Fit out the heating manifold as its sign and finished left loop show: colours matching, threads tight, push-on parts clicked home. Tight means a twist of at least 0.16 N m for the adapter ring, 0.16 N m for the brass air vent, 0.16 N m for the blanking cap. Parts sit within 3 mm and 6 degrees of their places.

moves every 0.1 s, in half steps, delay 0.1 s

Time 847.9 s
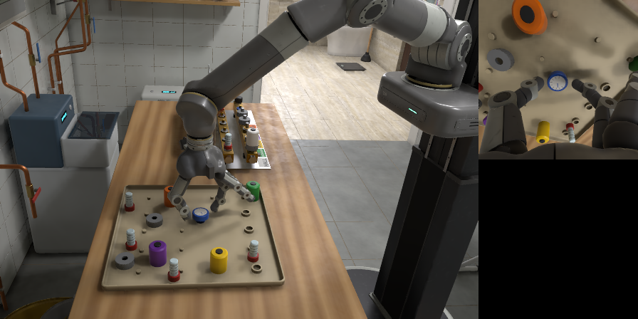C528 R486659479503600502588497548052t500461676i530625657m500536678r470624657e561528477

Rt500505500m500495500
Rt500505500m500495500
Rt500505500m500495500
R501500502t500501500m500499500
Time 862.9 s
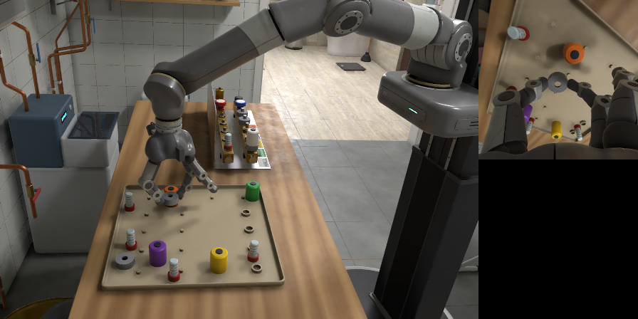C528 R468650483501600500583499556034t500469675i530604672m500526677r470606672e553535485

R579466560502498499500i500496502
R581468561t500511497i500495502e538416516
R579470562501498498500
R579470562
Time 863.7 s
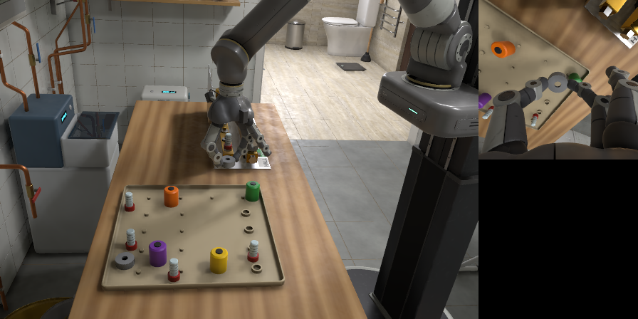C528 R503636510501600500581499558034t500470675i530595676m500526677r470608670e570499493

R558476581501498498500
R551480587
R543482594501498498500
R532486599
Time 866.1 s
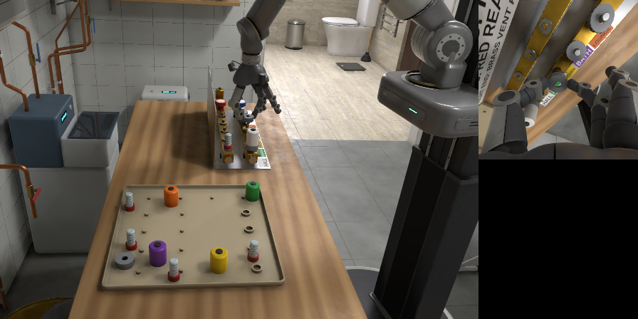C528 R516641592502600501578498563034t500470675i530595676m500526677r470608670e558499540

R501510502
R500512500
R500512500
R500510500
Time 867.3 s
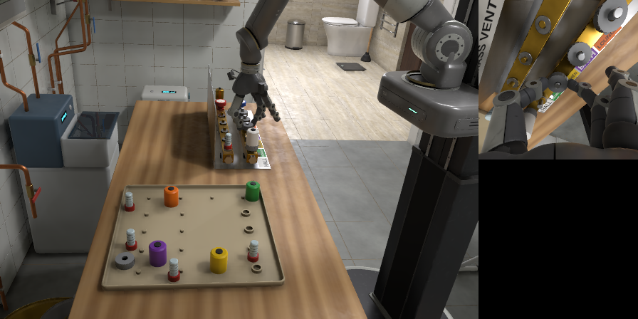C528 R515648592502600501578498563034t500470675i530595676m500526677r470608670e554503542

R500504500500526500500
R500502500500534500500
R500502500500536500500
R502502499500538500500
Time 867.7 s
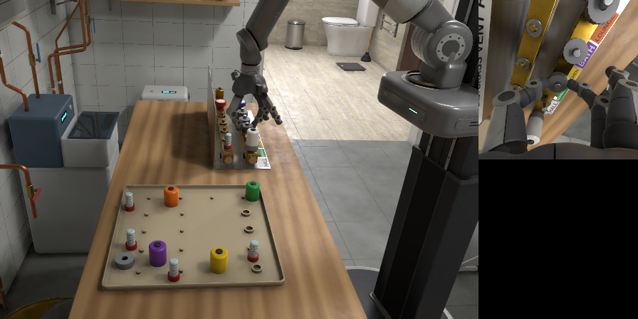C528 R515649592501600500588498547033t500469675i530595676m500526677r470608670e553504541

R502502499500538500500
R500502500500526500500
hold
hold
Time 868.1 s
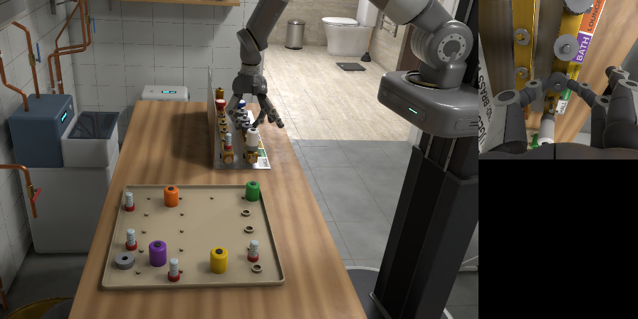C528 R516649592501600500596499526033t500470675i530595676m500526677r470608670e552506538

R487504521500484500500t500510497m500486496
R475506535500470500500t500505499m500494498
R464504527502464499500t500499500m500499500
R469504493500464500500
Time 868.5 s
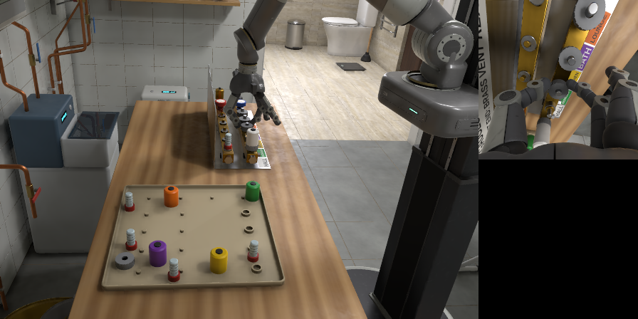C528 R513650596502600500592498539026t500474674i530595676m500523676r470608670e551508541

R505500448501478502500t500496501
R542498425
R559502447498500501500
R549500504m500489498
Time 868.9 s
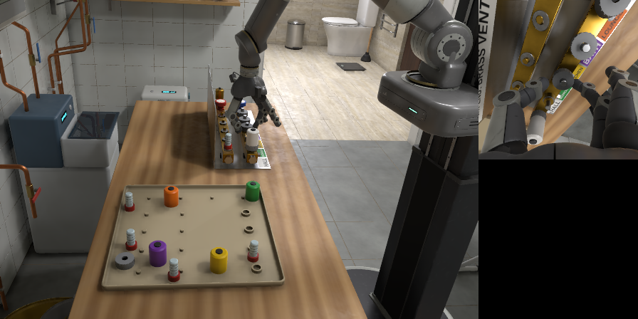C528 R516650587501600501586499552039t500470675i530595676m500532679r470608670e553505538

R512500561i500510495m500498499r500505496
R468500581i500519490m500501500r500508494
R447500552r500510492
R451502496t500509499i500510493m500502501e484522490
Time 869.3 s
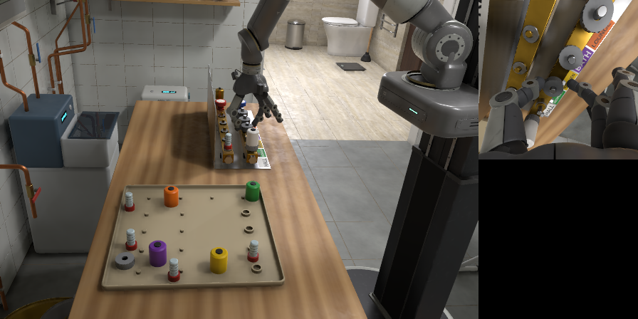C528 R515650597501600501585498552040t500464676i530609669m500527677r470613666e553505543

R488498441t500503500i500505496r500506496e502492466
R534498419i500507494r500505496e519466459
R558502449t500499500r500504497e524464482
R550500508i500508493m500491498e517480516
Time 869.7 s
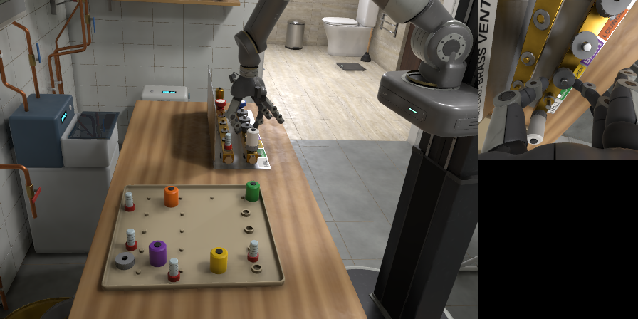C528 R516650586501600501585499552041t500469676i530614666m500534679r470621660e553504539

R512500561i500507494m500497499r500502498e499506540
R467500579i500507494
R447502552t500506499i500507494m500501500
R450502494t500509499i500507494r500501499
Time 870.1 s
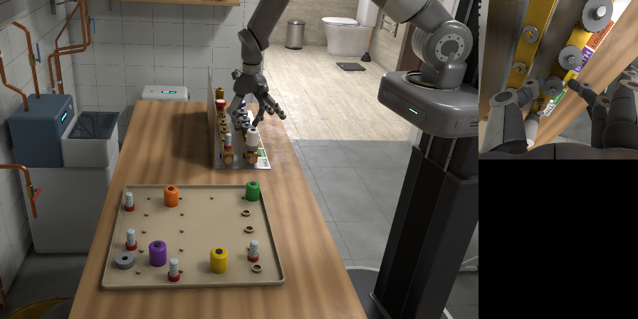C528 R515650597501600501585498552042t500464676i530618663m500529678r470623658e553505544

R488498439t500504499i500503497r500501499
R534498419t500501500i500505496
R558502451i500505496m500493499
R551500510i500505496m500490498
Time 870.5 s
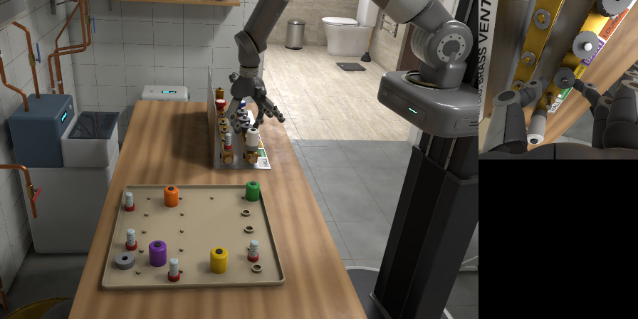C528 R516650586501600501585499552042t500469676i530620662m500534679r470624657e553504538

R512500561i500503497m500496500
R467500579m500499500
R447502552i500502498
R450504494t500509498i500504496m500501500
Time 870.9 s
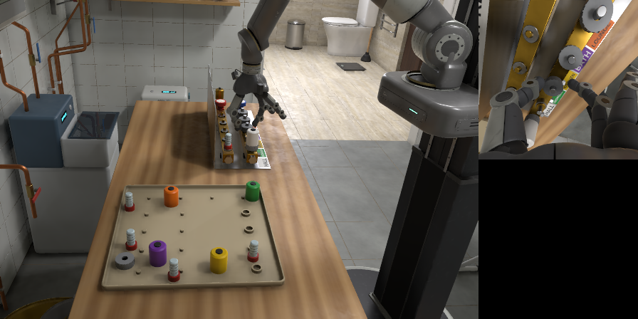C528 R515650597501600501585499552042t500464677i530621660m500529678r470624657e553505544

R488498439t500504499
R534498419t500501500
R558500451i500505496m500493499
R553500509m500490498
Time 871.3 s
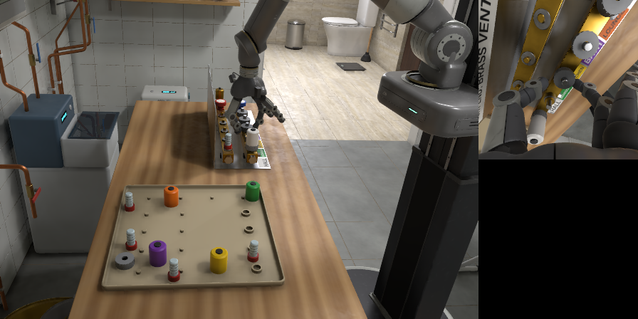C528 R516650586501600501586499552042t500469676i530622660m500534679r470624657e553505538

R512500561i500503497m500497499
R465500579m500499500
R445500552
R450502494t500508498e484522490
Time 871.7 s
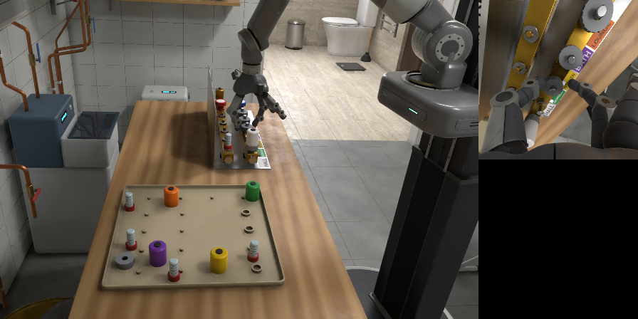C528 R515650597501600501585498552042t500464677i530625656m500529678r470624657e553505543

R488500439e502492466
R534498419t500501500e519468459
R558500449
R552500507m500490498
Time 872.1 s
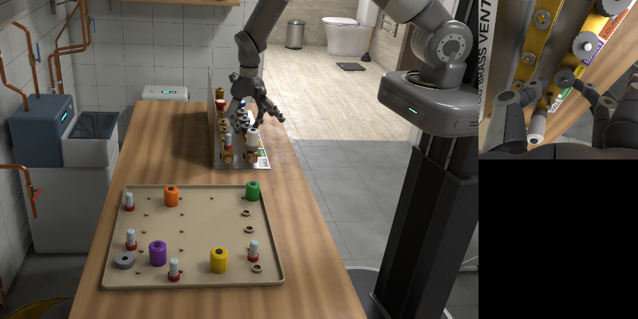C528 R516649586501600501585499552042t500469676i530625656m500534679r470624657e553504539

R512502561m500497499
R465502579
R447502552m500501500
R452502494t500508498
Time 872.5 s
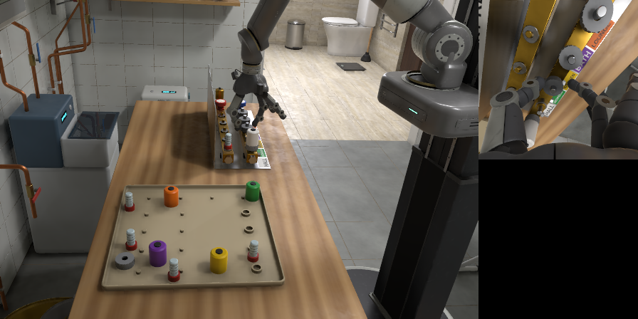C528 R515650597501600501585499552041t500464677i530625656m500529678r470624657e553505544

R488498439t500503499
R532498419
R556502452m500493499
R553502509m500490498
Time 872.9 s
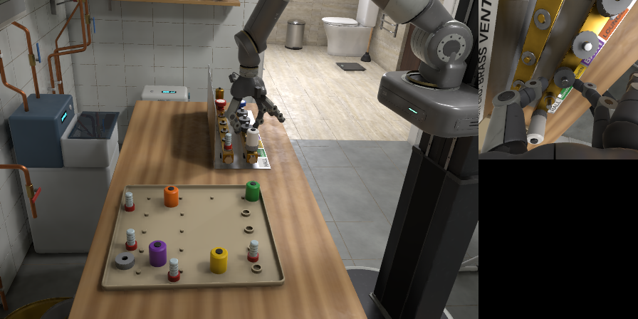C528 R516650586501600501585499552043t500468676i530625656m500534679r470624657e553504538

R512500561m500496500
R467500579m500499500
R449500553
R458502498t500508499m500501500
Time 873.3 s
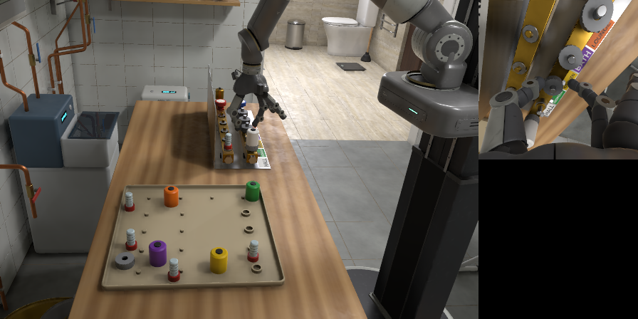C528 R515650597501600501585499552042t500464676i530625656m500529678r470624657e553505543

R493498443
R531498424502498499500t500501500
R530500462500484500500
R507502517500474500500m500493499
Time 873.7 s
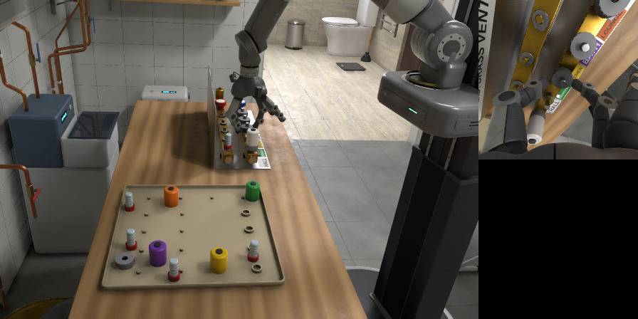C528 R516650587502600501584498554041t500469676i530625656m500533678r470624657e553505538

R498502534500480500500
R497500518
R499498502m500499500
Rm500501500
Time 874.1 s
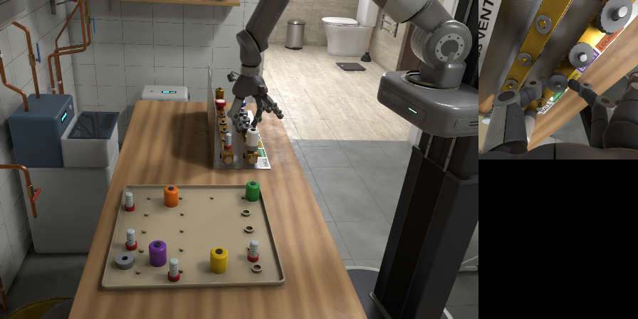C528 R515650592501600501577498563038t500468676i530625656m500529678r470624657e554504542

hold
hold
R501500498500502500500t500504500m500496500
Rt500505500m500495500
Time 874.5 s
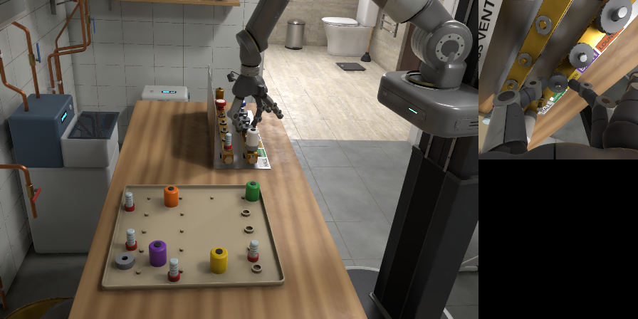C528 R515650592501600502578498563038t500468676i530625656m500530678r470624657e553504542

R500500500500504500500t500502500m500495500e502498508
Rt500508497i500497503m500488496r500498502e502498508
R500500500500506500500t500516494i500493506m500475490r500494505
R500500500500510500500t500523491i500493506m500466485r500493506
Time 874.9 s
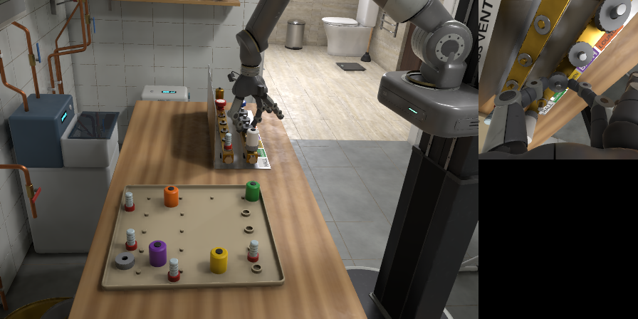C528 R515650592501600501579498561033t500470676i530624658m500527678r470623658e554504543

R500500500500522500500i500492506r500492506
R500500500500532500500t500522492i500492506m500466486r500492506
R500500500500536500500i500492506r500492506
R500500500498538501500i500492505r500492505
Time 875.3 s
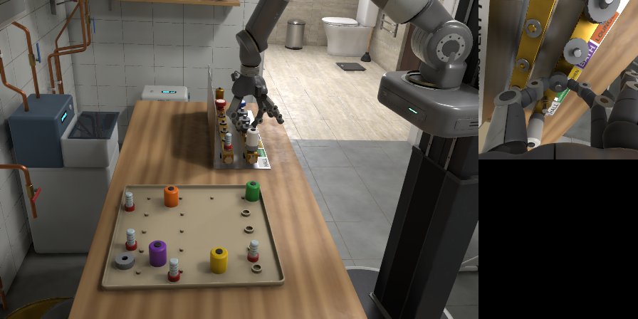C528 R515650592502600501589498546031t500472675i530614666m500526677r470614666e553505541

R500500500500538500500i500492505r500492505
R500500500500536500500i500492505r500492505
R500500500500528500500i500492505r500492505
R500500500500520500500i500492504r500492504
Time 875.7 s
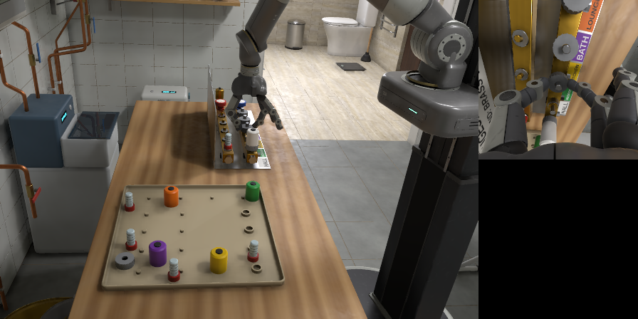C528 R515650592502600501598498521031t500471675i530604672m500526677r470604672e551507537

R500500500500494500500
hold
Ri500496501r500497501
hold
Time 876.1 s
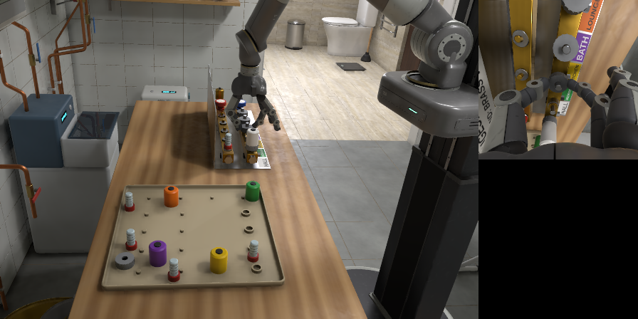C528 R515650592502600501597498523031t500471675i530597675m500526678r470597675e551507537

hold
Rt500513496i500501500m500481493
R500498500t500501500m500498500r500501500
Rt500499500m500501500
R502496499t500497500m500502500
Rt500497500m500503500
R500496500t500493500i500507496m500507500r500507496
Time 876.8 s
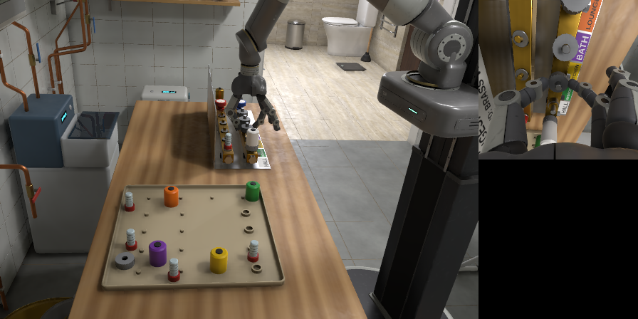C528 R515649592502600501597498523036t500469676i530596676m500529678r470596676e551507537

Rt500490500i500517491m500509500r500517490
Rt500493500i500520488r500519489
Ri500518488r500518488
Ri500512490r500512491
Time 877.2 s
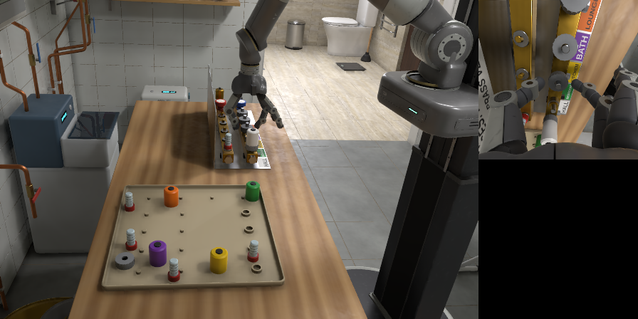C528 R515649592502600501597498522053t500461676i530611668m500537678r470611668e552506537

R500498500t500504500i500509492m500495500r500509493
R500486500t500505500
R500474500t500505500m500495500
R502478499t500505500m500495500
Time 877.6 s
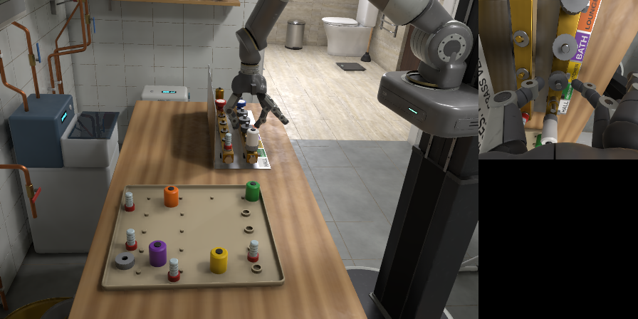C528 R515648592502600501597498522049t500463676i530623657m500535678r470624658e552506536

R501484502500498500500t500503499i500500501m500495499r500501499
R500466500500490500500t500510498i500498503m500484496r500499501
R500440492498480499500t500504500i500499501m500495499r500501498
R501428462498474499500t500500501i500499500m500504501r500503497
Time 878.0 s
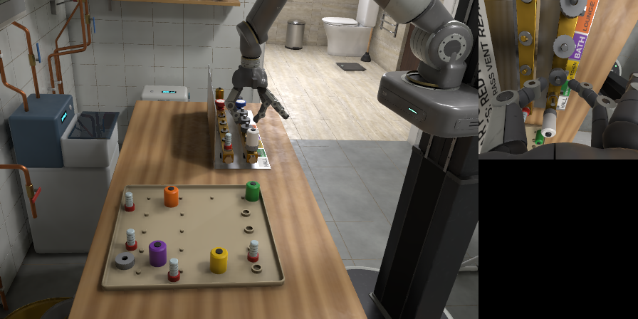C528 R515642592502600501597498525035t500468675i530625657m500527677r470622659e555502535

R501434435498470499500i500503497m500508502
R500454410497466497500i500503497r500503497
R501476398497466497500i500503497r500505496
R501492393499468496500i500503497
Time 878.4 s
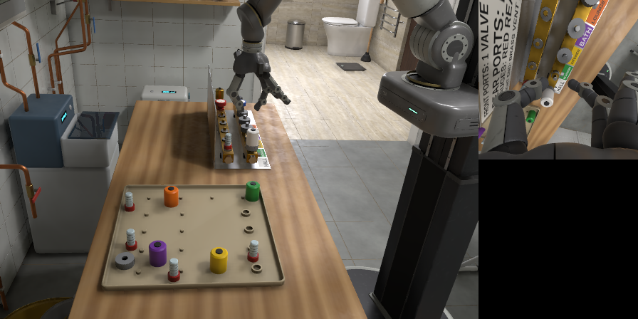C528 R516628579503600499589498547037t500469676i530621660m500529678r470621660e564491529

R501500391499468496500i500503497r500503497
R501504391497466497500i500503497
R501508393497466497500
R501508393497468497500i500503497
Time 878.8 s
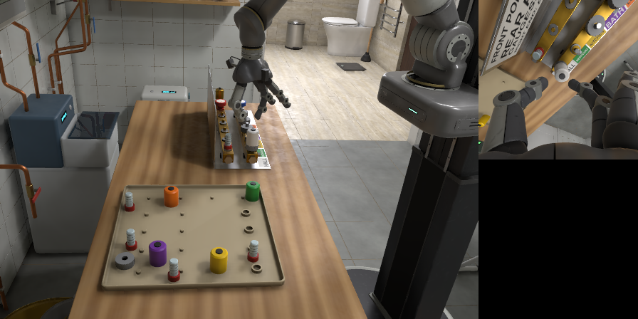C528 R516627555505600499574497567038t500468676i530619662m500530678r470625657e570487518

R503508391497468497500i500503497
R501508391499468496500i500503497
R501510393499468496500i500504496
R501510393499466496500
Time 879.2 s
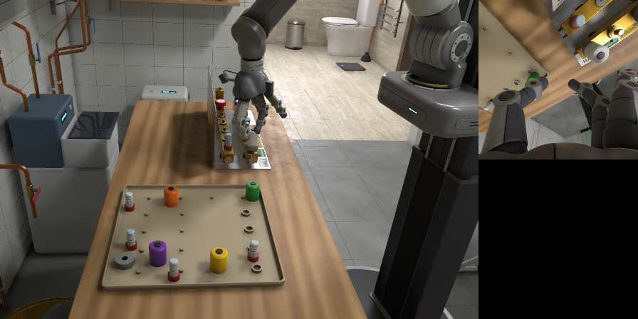C528 R516629532508600500555496584038t500468676i530616664m500530678r470625657e574487509

R501508393499466498500i500506495
R501508391498468499500e509508466
R501508391499468496500e505512467
R501508391499468496500i500505496
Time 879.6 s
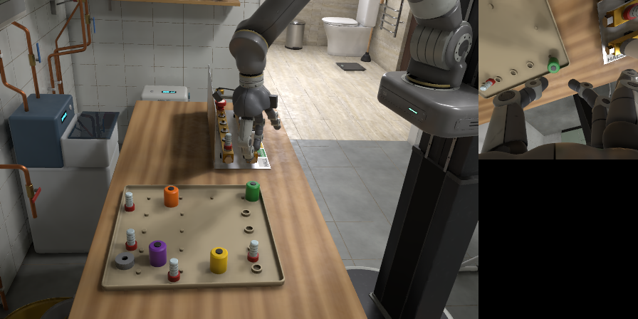C528 R517631508510600502532495595038t500468676i530617664m500530678r470625657e576489500

R501510391499466496500i500505496
R501510393499466498500i500505496
R501508393499468498500i500504496
R503512391499468498500i500503497
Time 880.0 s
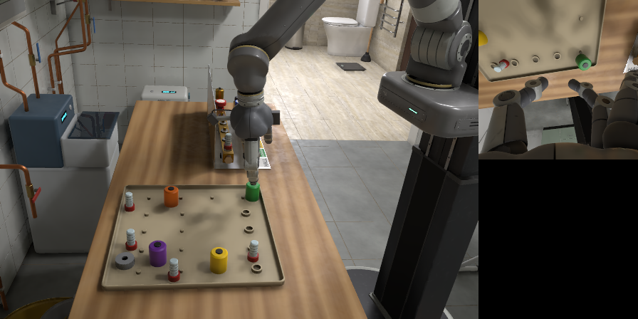C528 R517633484512599505506494600038t500468676i530622660m500530678r470625657e577493491

R501516391499468498500
R501522393501466496500
R501528399501468498500
R501540414499472498500
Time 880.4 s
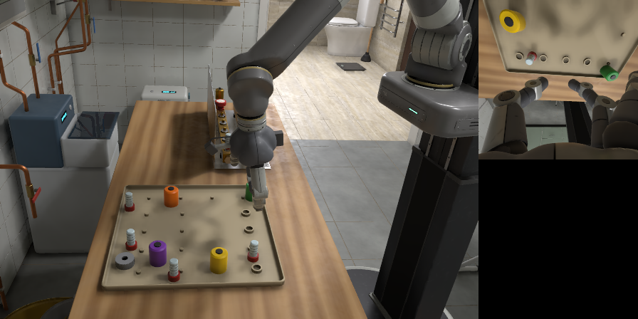C528 R518637460513599509481494598038t500468676i530624657m500530678r470625657e577502480

R503546432499474498500
R501546462499480498500
R500538485498486501500
R499520498
